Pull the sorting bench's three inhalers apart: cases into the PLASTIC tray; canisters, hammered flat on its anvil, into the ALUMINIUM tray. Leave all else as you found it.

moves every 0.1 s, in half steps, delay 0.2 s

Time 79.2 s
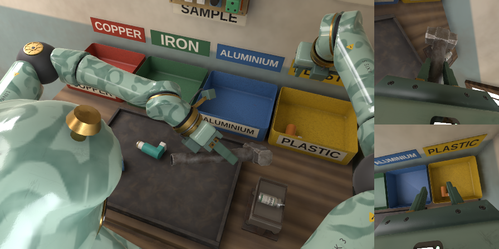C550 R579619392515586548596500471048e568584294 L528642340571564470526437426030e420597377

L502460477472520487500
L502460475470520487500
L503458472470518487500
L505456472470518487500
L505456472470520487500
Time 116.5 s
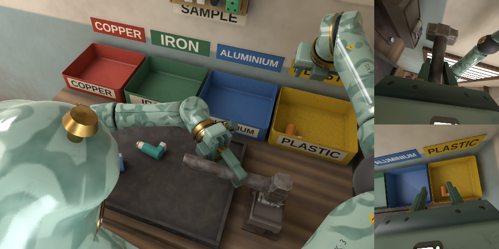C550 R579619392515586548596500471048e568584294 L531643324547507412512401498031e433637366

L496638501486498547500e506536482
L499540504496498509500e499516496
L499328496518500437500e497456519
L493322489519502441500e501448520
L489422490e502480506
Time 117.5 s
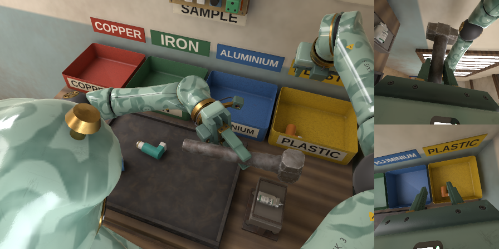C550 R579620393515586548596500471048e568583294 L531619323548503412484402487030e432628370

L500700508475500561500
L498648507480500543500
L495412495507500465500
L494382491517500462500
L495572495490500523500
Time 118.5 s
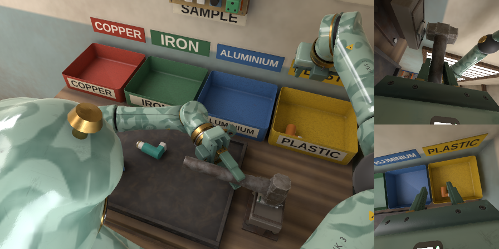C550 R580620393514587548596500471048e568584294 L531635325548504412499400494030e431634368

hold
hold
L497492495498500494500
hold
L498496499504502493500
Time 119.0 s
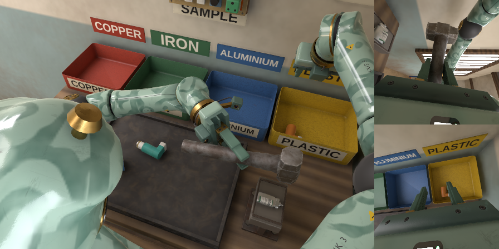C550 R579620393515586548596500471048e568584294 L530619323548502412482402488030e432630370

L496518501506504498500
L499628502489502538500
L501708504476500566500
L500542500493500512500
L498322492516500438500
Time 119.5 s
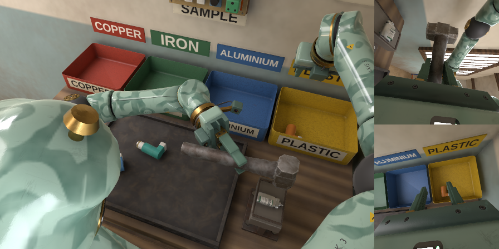C550 R579619392515586548596500471048e568583294 L530630323545507411492401488030e432631369

L493320489519500441500
L492428492508500475500
hold
hold
hold
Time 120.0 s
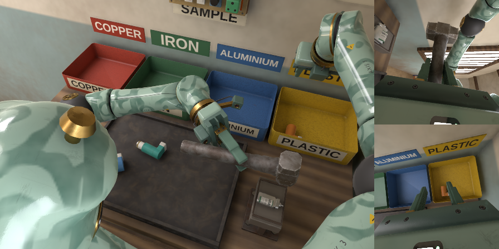C550 R579619392515586549596500471048e568583294 L529619322545505411479404484030e432628370

hold
L502628506482500540500
L503720512472500574500
L499556504490500517500
L495320491516500436500
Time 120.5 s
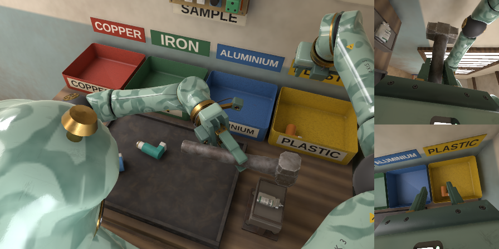C550 R579619392515586549596500471048e568583294 L530629323545506411490401488030e433631369

L491320488519500439500
L492428492
hold
hold
hold
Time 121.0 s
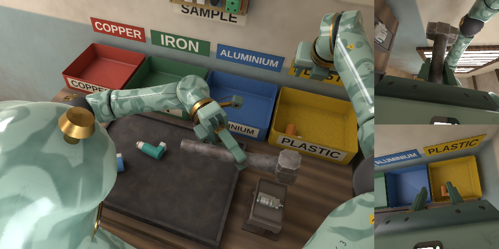C550 R579619392515586549596500471048e568583294 L529619323545504411479403485030e433629369

L497492495498500494500
L499566498491498519500
L503698505474496565500
L501648504479498547500
L497406495507500465500
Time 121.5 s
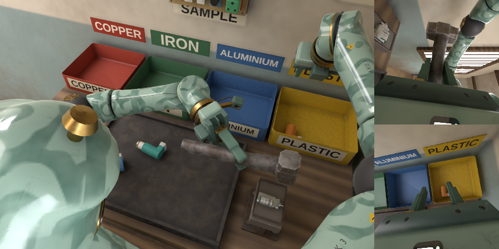C550 R579619392515586548596500471048e568583294 L529624323545505411485402487030e432631369

L493306489525500439500
L489366489513502455500
L495470495
hold
hold
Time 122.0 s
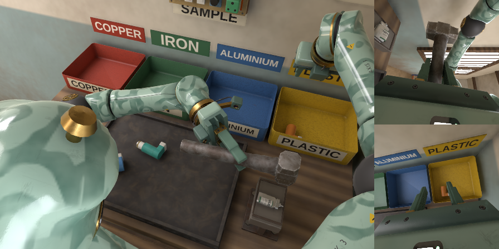C550 R579619392515586549596500471048e568583294 L529619322546504411480403485030e432629370

L497492497
L499516498494500502500e500502500
L504630507480500541500e503536487
L506708513472500567500e511564470
L501542502491500513500e502522491
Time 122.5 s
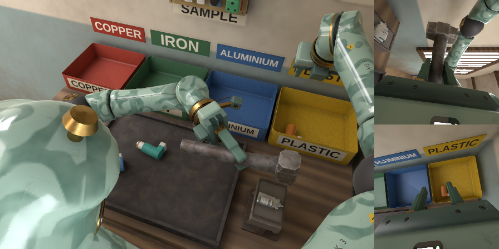C550 R579619392515586548596500471048e568583294 L529621323546503411482403487030e432629370

L497320488516500438500e495456520
L492320486519500441500e495448522
L491430490508500475500e500482506
L499490502e498502501
Le499506498
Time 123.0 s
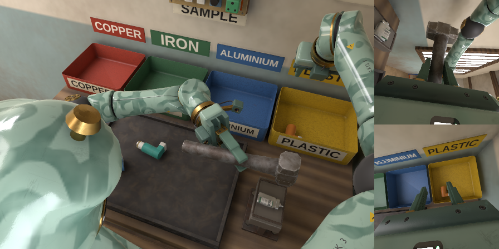C550 R579619392515586549596500471048e568583294 L529620323545501411481402489030e432629370

hold
hold
L498496499497502495500
L501522502491502505500
L503634505481500544500
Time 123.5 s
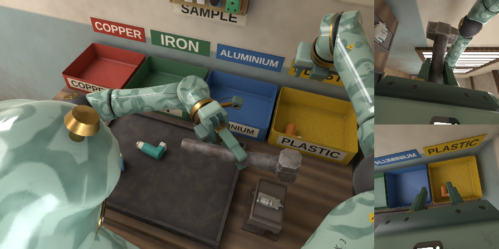C550 R579619392515586548596500471048e568584294 L529619323545502411480403488030e432629370

L503708505475498569500
L499538498494498510500
L495344491516500444500
L497456495505500488500
L499638502486500547500
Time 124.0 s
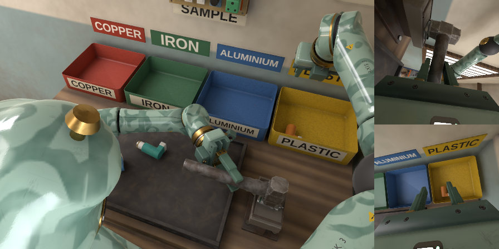C550 R579620393515586548596500471048e568584294 L530642325544503410505400500031e433637366

L501542504494500510500
L497326495516500438500
L491320490520498443500
L489422489507502471500
L498490501498500492500
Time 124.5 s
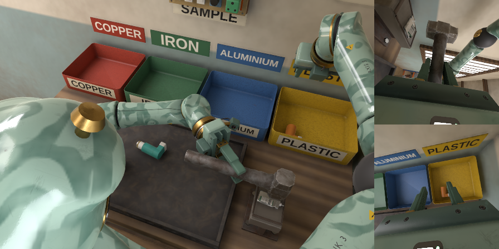C550 R580620393515586548596500471048e568584294 L531629325545502411492401493030e433633368

hold
L498494499
L495496497505498497500
L497504505512492499500
L495510514518488499500
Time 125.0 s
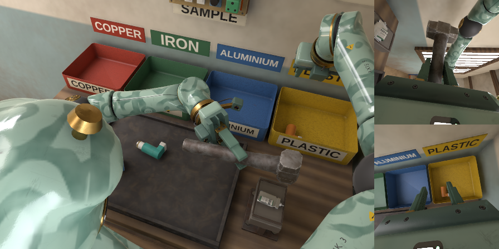C550 R579619393515586548596500471048e568584294 L529620324545500411481402490030e432630369

L493514519525486500500
L491514519531484500500
L491514519531484498500
L493516519530484496500
L493518520530484496500
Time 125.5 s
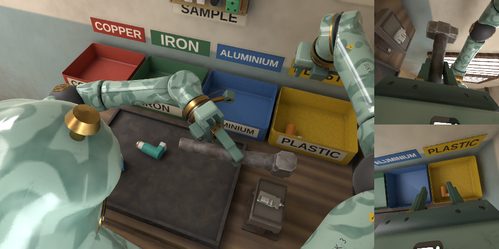C550 R579619392515586548596500471048e568584294 L528625328554522419489406466030e426623374

L494520518528484497500
L494524518528482497500
L494526516530482496500
L493528519531482498500
L493534520529482501500e492438502
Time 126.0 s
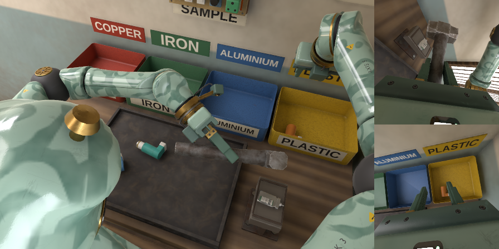C550 R579619392515586548596500471048e568584294 L527632333566545440499420439030e419613377

L491536521529482501500e498436499
L489534520527482501500e501448496
L487530520525482502500e503462495
L487528520521480503500e507472494
L486524518519478503500e511482493
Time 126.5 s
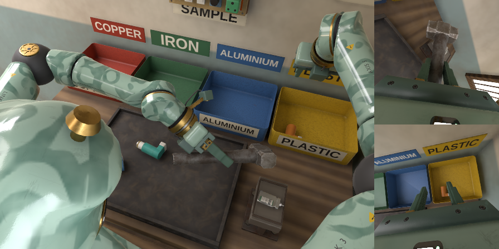C550 R579619392515586548596500471048e568584294 L525643339572562468516441421030e417597378

L490520515518476504500e517496493
L493516512518472504500e525504493
L494514508516470504500e531502492
L497510505515470502500e540500487
L497510503515468502500e547496483
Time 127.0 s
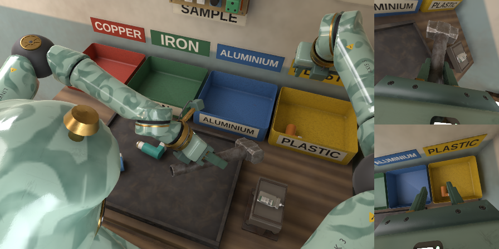C550 R579619392515586548596500471048e568584294 L522652345571571499540458418030e421591376

L498510501513468503500e556494477
L498510501513468503500e561488471
L498510501516470504500e565486464
L498512499516470506500e568488459
L496510499518470506500e570490452
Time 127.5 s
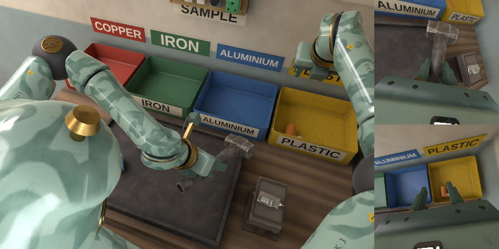C550 R579619392515586548596500471048e568584294 L522657346561574529567471431030e434589371

L493516504520470505500e568496451
L491520506522472506500e567498447
L490530509523476508500e564504446
L490534509523482508500e556516452
L491532506518488506500
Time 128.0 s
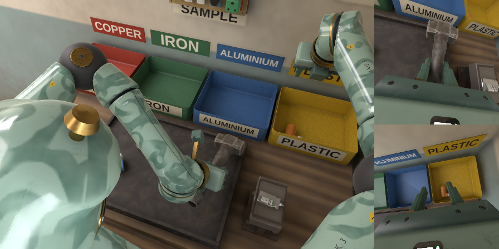C550 R579619392515586548596500471048e568584294 L521663347542571556586488451030e452586360

L492528502511494501500
L494520500506496500500
L498516499507498504510
hold
hold
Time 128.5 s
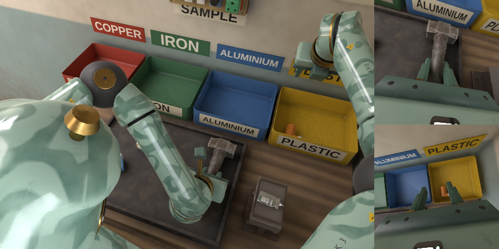C550 R579619393515586548596500471048e568584294 L519673349531567567591497460030e461592353

hold
hold
hold
hold
hold
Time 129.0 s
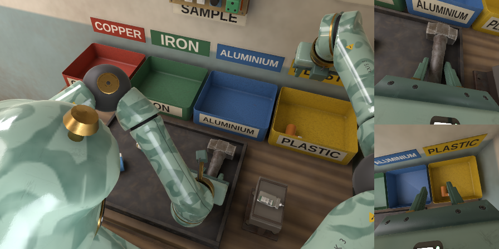C550 R579619392515586548596500471048e568584294 L519673349530565569592500460040e462592352

L500500500
L501502502
L501502504
hold
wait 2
L496484493
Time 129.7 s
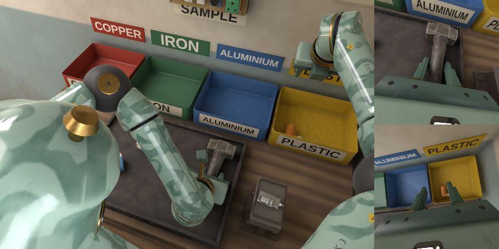C550 R579619392515586548596500471048e568584294 L520674349531565569592500460040e462593352

L496464485500502500500
L502448477501512502500
L507442471499522504500
L518450473497530505500
L525464479498534507503
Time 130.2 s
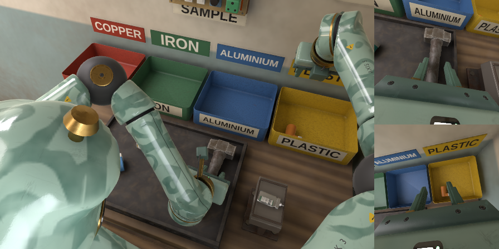C550 R579619392515586548596500471048e568584294 L520666346534566567589501454040e461587351

L528474482498536507500
L528478482496536507500
L528480482496536507500
L528480482497536505500
L524482483497536505500
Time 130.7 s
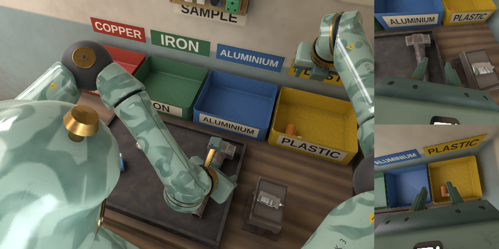C550 R579619392515586548596500471048e568584294 L527657340549571551569504428043e455582355

L524482483498536507500
L523484484498536507500
L521482484497536505500e484496510
L521484484497536505500
L521484484498536507503
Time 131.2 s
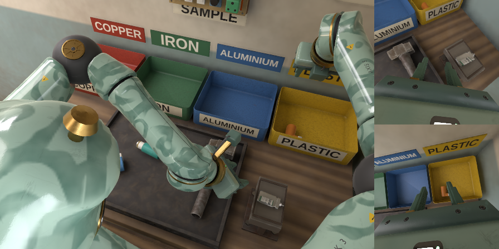C550 R579619392515586548596500471048e568584294 L534653335559575531540506409043e450582360

L518486483498536507500
L516484483498536507500
L516486483495536505500
L516486481495536505500
L514488482497536505500
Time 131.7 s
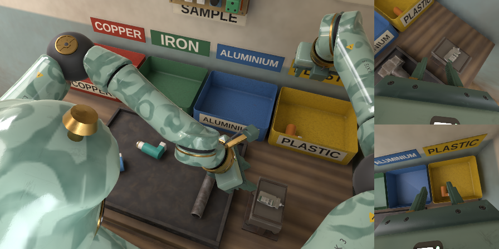C550 R579619392515586548596500471048e568583294 L539649331561579508507505400046e446581362

L514490482499536502500
L512490482499536502500
L510490483499536502500
L508490483499538502500
L509490485499536502500
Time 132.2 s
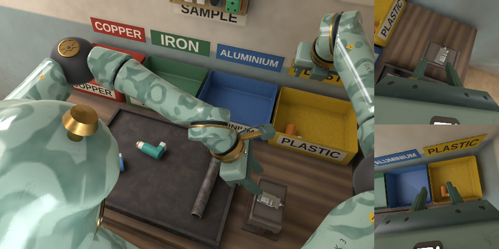C550 R579619392515586548596500471048e568583294 L543646326556581486473502404046e447585363

L507492488498528501500
L506494490498520501500
L501496496500512500500
L499498498
hold
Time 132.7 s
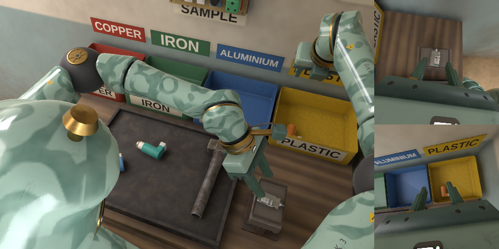C550 R579619392515586548596500471048e568583294 L545644323549582470449500414046e449590363

hold
L503512497500498500500
L511524493500496500497
L516540490501494502500
L520550490501492502500
L518544491
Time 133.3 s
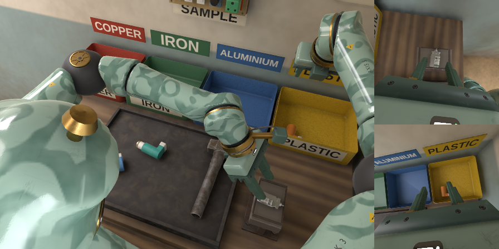C550 R579619392515586548596500471048e568583294 L546647323550582471449500414046e450592362

L512532493
L507522494
L503512497
hold
hold
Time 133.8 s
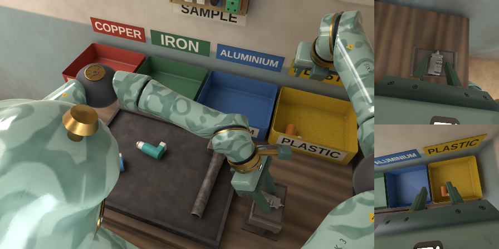C550 R579619392515586548596500471048e568583294 L550657321550582472452499412043e455598359

L499504498500500500460
L499502498500500500460
L500504500500500500469
hold
hold
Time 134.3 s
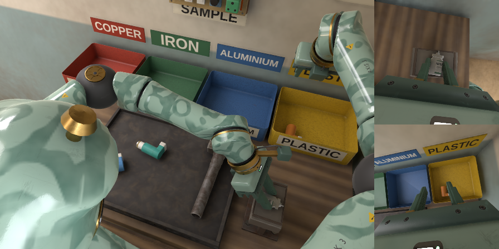C550 R579619392515586548596500471048e568583294 L551657320550582472452500412031e455598359

hold
L499486502501498502500
L496468509501494502500
L492462533501484502500
L484468558499472504500
L482482571499466504500
L481496575500466506500
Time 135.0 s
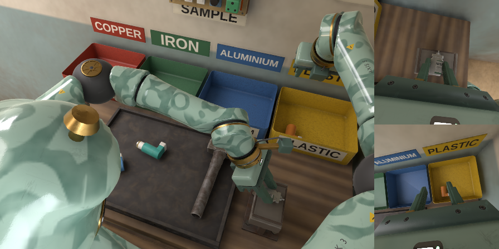C550 R579619392515586548596500471048e568583294 L550652324551583476458499409031e454594360

L482502573498466507500
L482500573500464506500
L482498571500464506500
L481500569500464506500
L481500569500464506500
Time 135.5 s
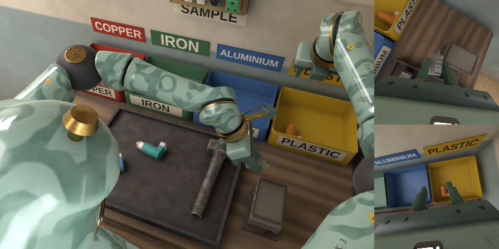C550 R579619392515586548596500471048e568583294 L545651344552585492490496401031e447589364

L481500567500464506500
L479498568500464506500
L477496570502464506500
L478496572502464506500
L477496570499466504500
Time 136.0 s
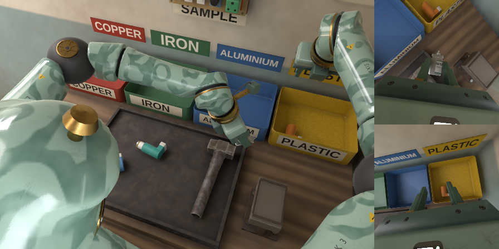C550 R579619392515586548596500471048e568583294 L540651363547588508524496403031e443586366

L475496571499466504500e496490499
L474494573502464506500
L472494574502464506500
L472496574501464504500
L470498574501464502500
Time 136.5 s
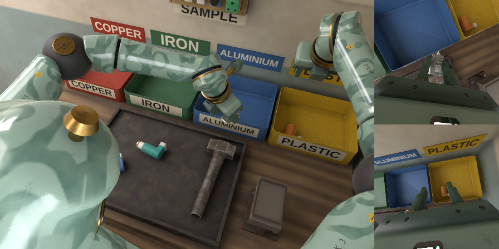C550 R579619392515586548596500471048e568584294 L533650384537590522555498417031e442584366

L472496572501466502500
L478496556502472501500
L485498537502480501500
L491498519
hold
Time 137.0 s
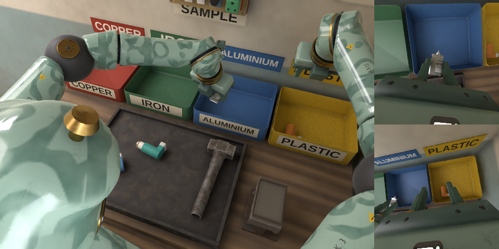C550 R579619392515586548596500471048e568584294 L526649403526591533579500438031e443585366

hold
hold
L502512499
L503530503500498500500
L504552507
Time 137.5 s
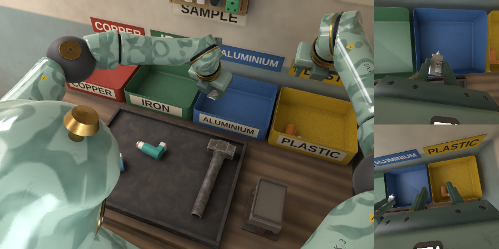C550 R579619392515586548596500471048e568584294 L525649406524591534581500442031e443586365

L505564509
L505566509
L502560506
L501550502502500499500
L500542500
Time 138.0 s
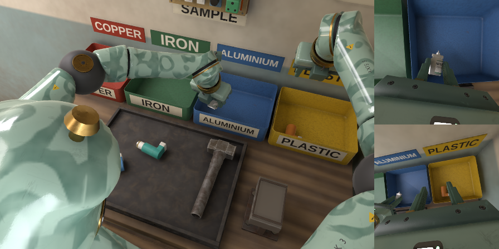C550 R579619392515586548596500471048e568584294 L527663408524591534582500442031e447595366

L499532498
L498520499500500500512
L498510501
hold
L499498498
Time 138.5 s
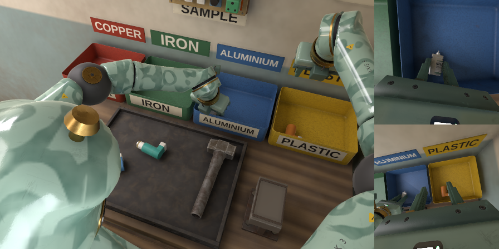C550 R579619392515586548596500471048e568584294 L527674408524591534582500442036e448602365

hold
hold
hold
R480506495500494500500 L499478498
R458514490500484500500 L497452497
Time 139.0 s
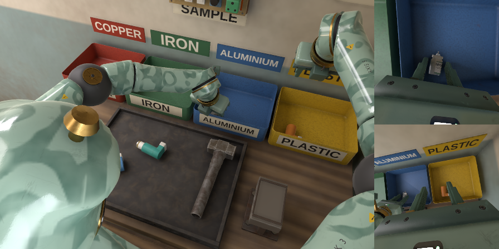C550 R579619392515586548596500471048e568584294 L527675408524591534582500442043e448602365

R436524484500474500500 L492424492499502498500
R416532481501468502500 L486408485502506499500
R406534480501466502500 L468424471502514501500
R403534478501464502503 L449452456505524505500
R403536478501464502500e510514491 L433484443506530507500
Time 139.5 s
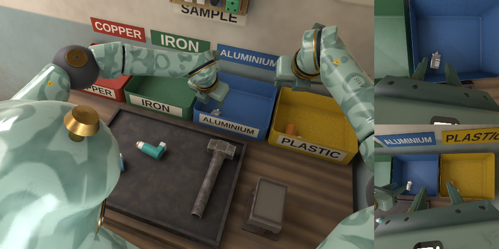C550 R564625389504586551600500491048e572586290 L524658406525590535580501439043e444592367

R403536478501464502500e505510497 L423506438505534509500
R403536476501464502500e504514499 L412510443500536508500
R405536476501464502500e502522506 L407506452495536505500
R403534476502462501500 L406492467491534498500e386486514
R402536474502464501500 L409480479490534492500e378494508
